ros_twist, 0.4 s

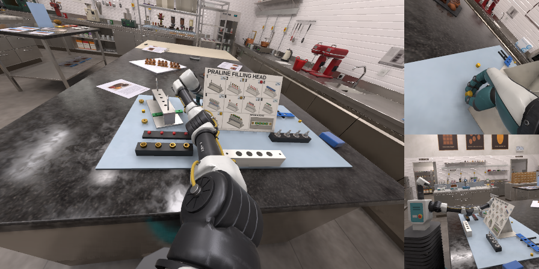R 237 -853 27, -3 -6 -100, -67 -74 6, 7, tips 15 34 124, 25 56 125, 6 57 125, -10 40 62, -21 39 56. Base. Head -75 38. Camera 80 -90 442, 12 -76 -64, -96 -26 13

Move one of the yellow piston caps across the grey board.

twist: {linear: {x: 0.094, y: 0.042, z: 0.107}, angular: {x: 0.08, y: -0.08, z: 0.35}}
gripper: {position: 0.000}
thumb: {thumb_x: 0.000, thumb_y: 0.000, thumb_z: 0.000}
index: {index_x: 0.000, index_y: 0.000, index_z: 0.000}
middle: {middle_x: 0.000, middle_y: 0.000, middle_z: 0.000}
ring: {ring_x: 0.000, ring_y: 0.000, ring_z: -0.007}
little: {little_x: -0.001, little_y: 0.000, little_z: -0.005}
cmd_vel: {linear: {x: 0.000, y: 0.000}, angular: {z: 0.000}}
head: {pan: 0.00, tilt: 0.00}
